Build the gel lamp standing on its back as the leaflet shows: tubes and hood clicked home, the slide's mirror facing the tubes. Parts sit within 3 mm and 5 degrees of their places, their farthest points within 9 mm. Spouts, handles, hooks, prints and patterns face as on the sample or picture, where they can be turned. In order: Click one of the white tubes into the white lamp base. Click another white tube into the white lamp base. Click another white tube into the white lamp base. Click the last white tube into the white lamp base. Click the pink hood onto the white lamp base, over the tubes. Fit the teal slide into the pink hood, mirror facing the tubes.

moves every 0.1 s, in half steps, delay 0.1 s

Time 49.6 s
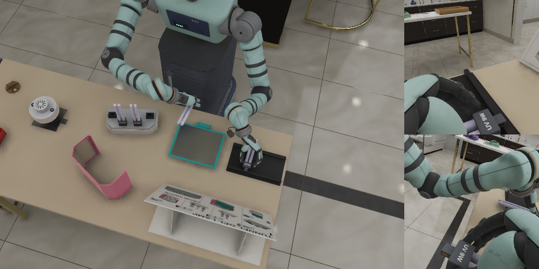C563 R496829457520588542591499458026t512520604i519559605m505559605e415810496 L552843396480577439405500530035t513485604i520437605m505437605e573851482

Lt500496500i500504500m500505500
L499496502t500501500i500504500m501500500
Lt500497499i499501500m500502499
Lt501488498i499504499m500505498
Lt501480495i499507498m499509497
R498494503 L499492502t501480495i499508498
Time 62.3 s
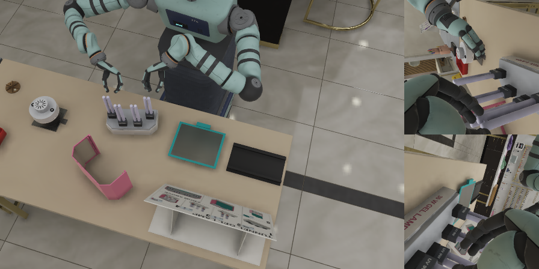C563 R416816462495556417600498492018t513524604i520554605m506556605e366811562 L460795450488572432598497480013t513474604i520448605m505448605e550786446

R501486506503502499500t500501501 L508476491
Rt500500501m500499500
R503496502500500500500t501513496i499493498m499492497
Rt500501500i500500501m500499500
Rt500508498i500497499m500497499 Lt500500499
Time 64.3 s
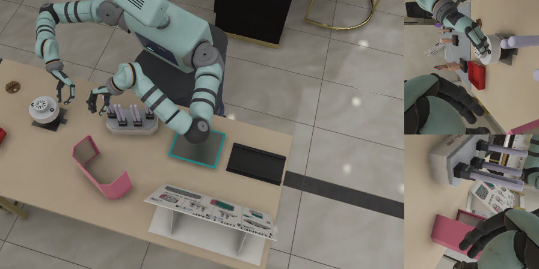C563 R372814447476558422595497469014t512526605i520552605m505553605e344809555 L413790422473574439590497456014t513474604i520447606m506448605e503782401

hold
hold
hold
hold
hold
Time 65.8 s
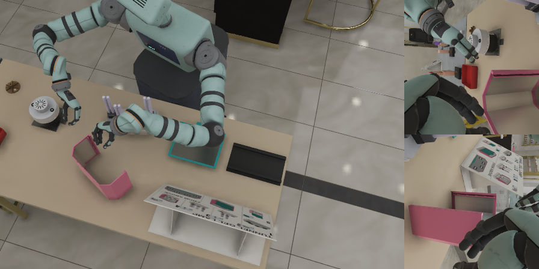C563 R384806419467577445583497445014t512526605i520552605m505553605e348800514 L422790388466583455579499439014t513474604i520447606m506448605e514791401

R542470436516518491500 L536524427505510496500
R538472446513516492500 L534524436505508496500
R531476458509512494500 L530520450502506497500
R524482473505510496500 L522514464502506497500
R514490487502506497500 L511506484
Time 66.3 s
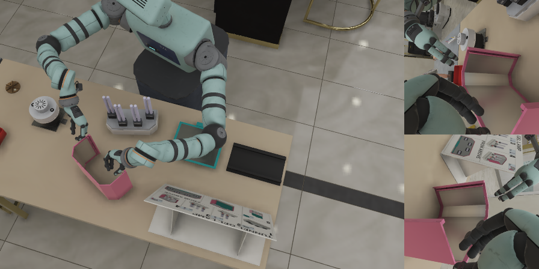C563 R395800403465586462573500432014t512526605i520552605m505553605e359789492 L431798368465586463573500431014t513474604i520447606m506448605e516793401

hold
hold
hold
hold
R501496503 L501496503
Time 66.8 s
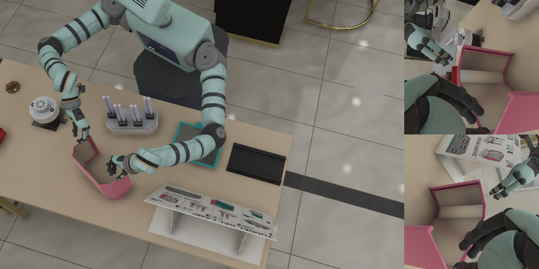C563 R397799401465586464572500430014t512526605i520552605m505553605e361788490 L433799366465587464572500430014t513474604i520447606m506448605e515793401

R498496503 L499496504
L497494505
hold
hold
hold
R496508499 L497508498
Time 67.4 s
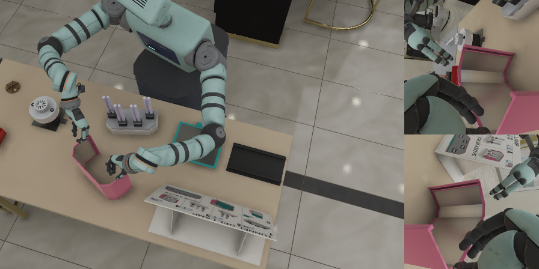C563 R396799401465586464572500430014t512526605i520552605m505553605e361788490 L432799366465587464572500430014t513474604i520447606m506448605e515793401

R490520493502500501500 L491520492
R487524491 L488524489
R488522492 L488524492
R490522493 L490522493
R492520494t500504500i500497500m500498500 L492518494t500498500i500504499m500503500
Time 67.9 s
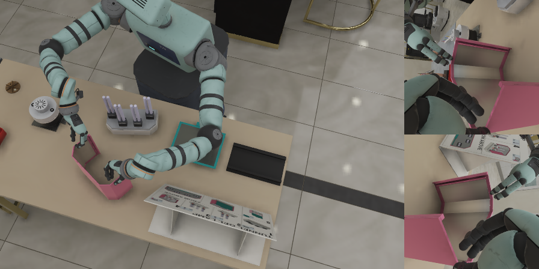C563 R393805398465587465572501430014t512526605i520552605m505553605e361791490 L430805363465587465572500430014t513474604i520447606m506448605e512796401

R493516495t500506500i500495500m500496500 L493516495t500496500i500506499m500505500
R495512497i500494500m500496500 L495512497i500506500m500505500
Rt500505500i500494500m500495500 L497504501t500497500i500504500m500505500
R499498502t500505500i500494500m500495500 Lt500497500i500505500m500501500
Rt500505500m501500500 L501496503t500497501i500505500m500499500
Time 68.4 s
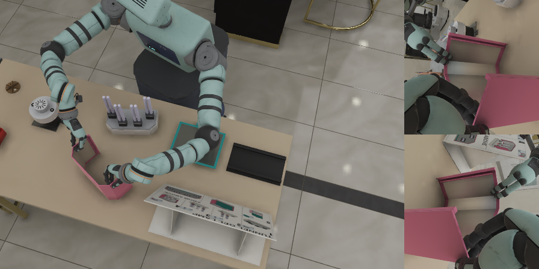C563 R392809397465587465572501430002t512532605i521546606m505548606e362794490 L428809362465587464572500430004t513470604i520454605m506453606e511798401

Rt501507497i498495498m500497498 Lt500496501i500502500
Rt503520491i497490495m499491495 Lt500495500i500500499
Rt503524487i496487493m499489494 Lt500493497i498506497m500504498
R501494503t503523489 L501494503t502481491i497512495m499510495
R499472504t504523489m499489495 L501472503t504470483i495517492m498515492
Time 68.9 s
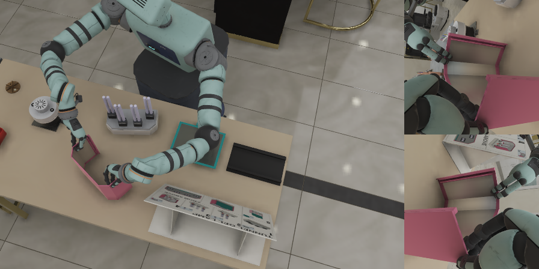C563 R392809397465587465572501430000t512535604i520544605m506547604e362794490 L428809362465587464572500430000t513468605i520457606m506454604e510798401

R497448508i497486494 L500448507t505467480i495517491m498513492
R494434520499498502500t504526487i496485493m498488494 L500434524497498501500t505468481
R489428534496496502500t505529484i494484493m498487493 L496428541496494502500i494518491m497512493
R481432548496492502500t505532481i491484492m497486492 L491430555496492502500
R476438556498490503500t506532481 L488436567496492502500
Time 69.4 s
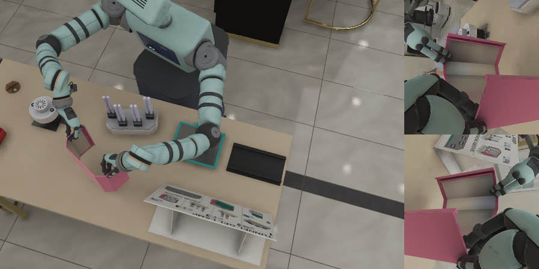C563 R390794401465586462573500432000t511534604i522543605m505546605e360787491 L427794367465586462574500432000t512466604i520457606m506456604e511791401

R473440559498490503500t508532481i494483491 L487440571496490502500
R475440561498490503500 L489440572498490503500
R476442559498490503500 L489438572498490503500
R477440557498490503500 L489440572496490502500
R476440559498492503500 L489440572496490502500
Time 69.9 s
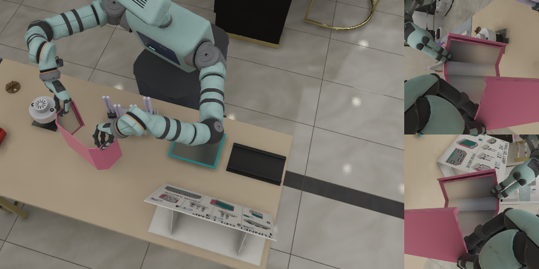C563 R383779417467583456580500440000t512535604i521544606m507545604e353780503 L423778386467583456580500439000t511466604i520457606m505456604e513783401

R475440558498492503500 L487440571498490503500
R476440556498490503500 L487440571497490505500
R477442555498490503500 L488442570495490504500
R481452545498492503500 L491452559496492502500
R486464534499496502500 L494464544499494502500
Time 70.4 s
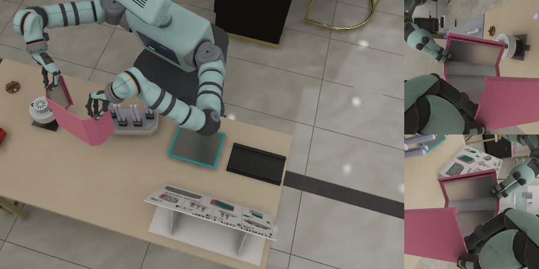C563 R377764430468581450585500447000t512535604i520544606m507545604e348773514 L420764403468581450585500447000t511466604i520457606m505456604e509771403

R495480518 L498480523
Rt506528484m497488493 L501492506
Rt506527485i495483492m497489494
Rt505523489i496486494m497491496 Lt507475487i496515493m500510495
R501496503499500502500t506523489 Lt507477489i496513494m500509496 B500500501
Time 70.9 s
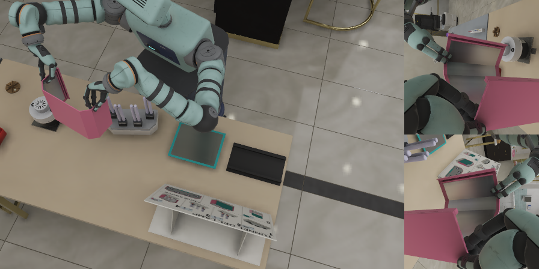C563 R375760434469581449586500448000t511535604i520544606m505546604e348771517 L419760408469580449586501449000t511466604i520457606m505456604e507767404

Rt508527487i496485493m500490495 Lt506476488i496515493m499509495 B498496508
Rt509528485i495484492m500489494 B495490521
R501496506500500500500t509531483i496482491m499487493 Lt505473486i493516492m497511494 B493483535
Rt508532481i496481490m498486492 Lt505470483i493518491m497513493 B490477548
Rt507529483i495483491m497488493 Lt505469482i493519490m497513492 B488472559
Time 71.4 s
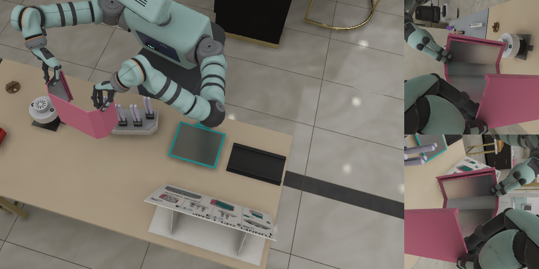C563 R381760431473580447590501456000t512535604i520544606m506546605e346771512 L426760408473580447590501456000t514466604i522457606m507456604e513767409

Rt507525488i497485493m499490495 B487468566
Rt508528485i496484492m499489494 B486466570
Rt506523488i497485493m497491495 Lt507471484i495516492m499512493 B486466571
Rt507526486i497484492m497490494 Lt508468482i495517491m500513492 B487468568
Rt507529484i497482491m497488494 Lt507471484i495516492m499512493 B488470562
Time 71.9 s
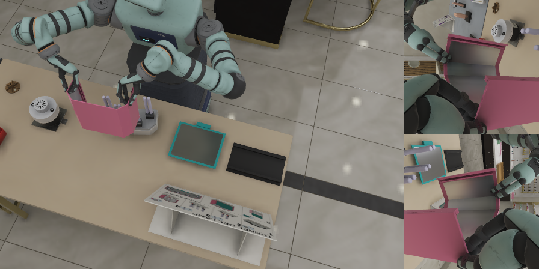C563 R398760424488580442598500480000t511535604i517545606m506546605e344771494 L447760414488580442598501480000t513467604i520457606m506456604e531767436

Rt510532481i497481490m500487493 Lt505477489i496514494m499509495 B489475554
Lt506474487i496515493m499510494 B491480543
Ri496483491 Lt506472484i494517491m498512493 B494487528
Lt505469482i493519490m497513492 B497494513
hold
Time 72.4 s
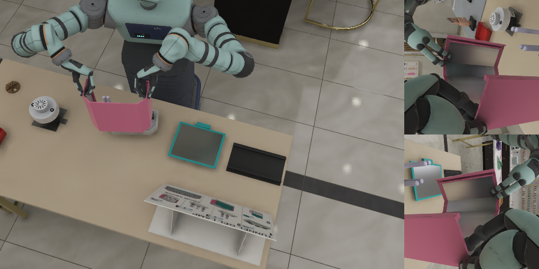C563 R410760422498580440600500497000t508533604i519543605m501546604e346771480 L460760420498580440600500496000t513466604i520457606m505456604e540767458

hold
Lm498514492
hold
Rt513534480
hold
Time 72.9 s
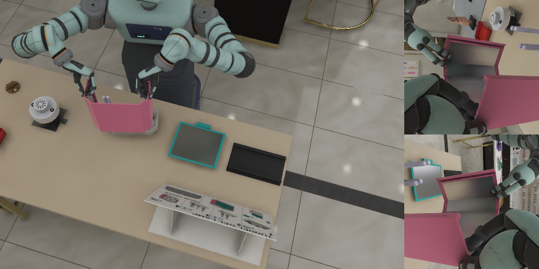C563 R410760421498580441600501497000t508533604i519543605m501546604e346771480 L460760420497580441600501497000t512466604i521457606m505456604e540767459

hold
hold
R502494528500500500500 L502494528
R502490557503500499500 L501490559503500499500
R499486582 L501484583
R501486598503500499500 L501484598504500498500
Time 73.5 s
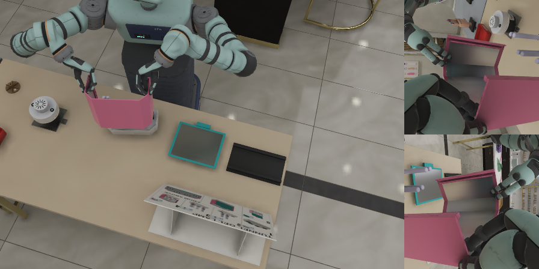C563 R410760425498581441600500498000t509533604i519543605m501545604e344771482 L460760423497581441600501497000t512466604i521457606m505456604e542765460

R500486602506500499500 L501484600506500499500
R499486589507500500500 L499482589506498499500
R499484543507500500500 L499482543507498497500
R497486493507500497500 L498486492507500497500
R498506457i496482490 L499506456
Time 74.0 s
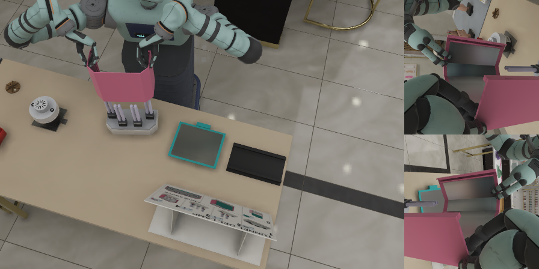C563 R410756449499583444600500498000t509533604i519543605m501545604e339768489 L460756447499583444600500497000t512466604i521457606m505456604e545756465

R499528446502502501500 L499528446
R501548467 L501548467502500501500
R502562494 L502562494t508469482
R500566507500500500500 L502566508
R500564510 L500566510
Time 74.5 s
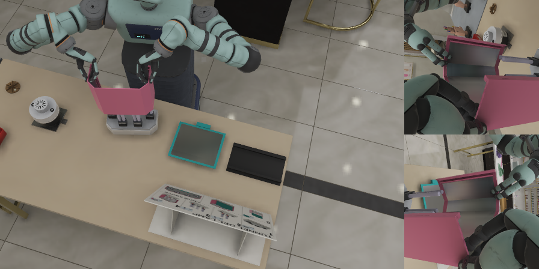C563 R410766439500584446600499498000t509533604i519542605m501545604e338775487 L460766437498585447600500497000t513467604i521457606m505456604e546764462

R501564506 L501564506e509544494
R501562503502502501500 L501562503501500498500e507546493
R501560503 L501560503e506544495
R501554503 L502556504
R501548503 L502548504
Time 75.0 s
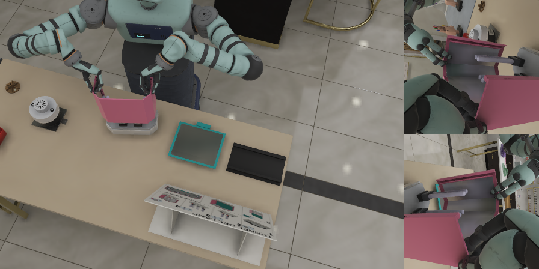C563 R410785440500585447600499498000t509533604i519542605m501545604e334786491 L459784438499585447600500497000t513467604i521457606m505456604e549776461

R501540503 L502538504503498499500
R501520503 L501520503
R501504503 L502504501500500500500
hold
hold
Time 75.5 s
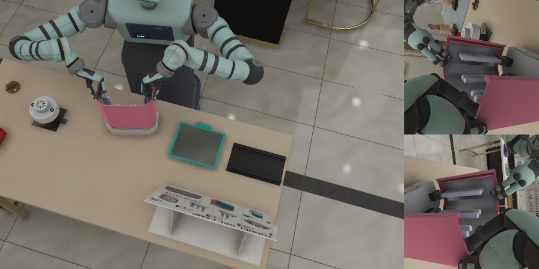C563 R410794440500585447600499498000t509533604i519542605m501545604e332791493 L460794439499585448600500497000t513467604i521457606m505456604e551782461

R499500502 L501502503
R499506502 L501506503
R499508502t513535479i495482490 L501508503500498500500
R501506503 L502508504
R501506503 L502508504
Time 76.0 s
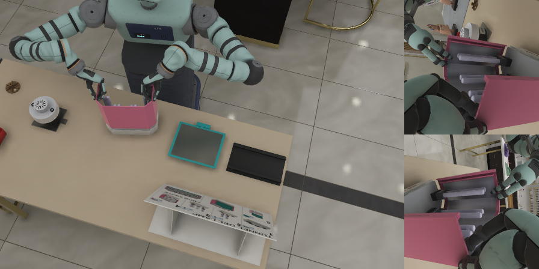C563 R409796440500585447600499498000t509533604i519542605m501545604e332792494 L459795439499585448600500497000t513467604i521457606m505456604e551783461

R501508503i495481489 L503508502
R500506500502500501500 L502506501
R500504500 L501504498501500498500
hold
R501498503
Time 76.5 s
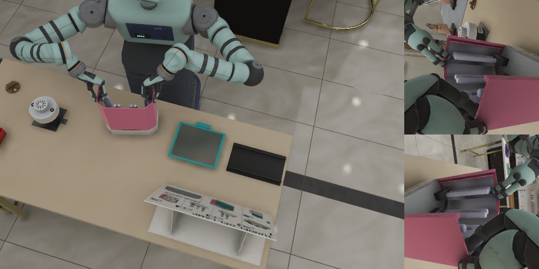C563 R409798440500585448600500499000t509533604i519542605m501545604e332793494 L459798438499585448600500497000t513467604i521457606m505456604e551785461

hold
hold
R501504503 L502504504
R501510503 L502512504
R501514503 L502514504
R501518503 L501518503
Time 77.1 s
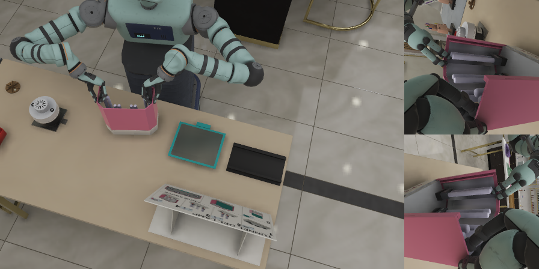C563 R410799440500585447600500499000t509533604i519542605m501545604e332794494 L459799439499585448600500497000t513467604i521457606m505456604e551785461

R499520502 L501520503
R499518502t509533481i497485492m503488493 Lt506468482i494517492m499512493
R499512502 L502512501
R500506500 L500506500
R500500500504500501500 L500500500
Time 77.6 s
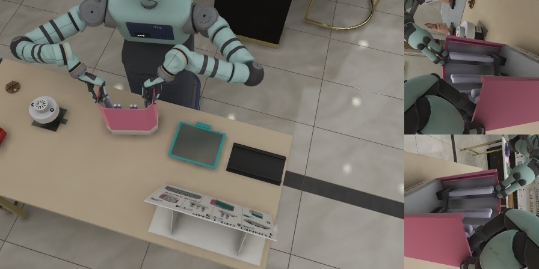C563 R409800440500585447600499498000t506534604i519543605m503544603e331795495 L460800439499585447600500498000t510466604i521457606m506457603e551786461

R502496501 L502496501
R502496501
L501498503
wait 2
R501494503 L501496503
R501492503 L501494503
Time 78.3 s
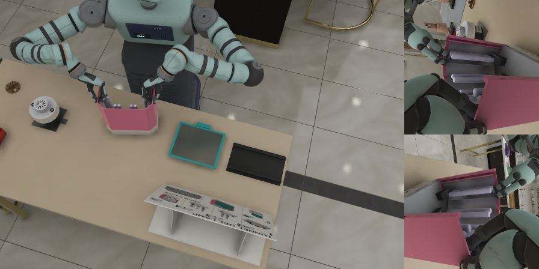C563 R409800440500586449600499498000t508534604i519543605m503544604e332794494 L459799438499586448600500498000t512467604i521457606m506457603e551785461

L501494503
Lt504469482
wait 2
L502494504
R502494504t505521491i498490496m501492496 L502496504t502480491i496511496m498507496
R502498504t501504499i500498499m500499499 L502500504t500497499i499502499m500501499
R502502504t500499500i500501500m500501500 L502502504t500501500i500499500m501499500
Rt500499500i500501500m499502500 Lt501501500i499499500m501499500
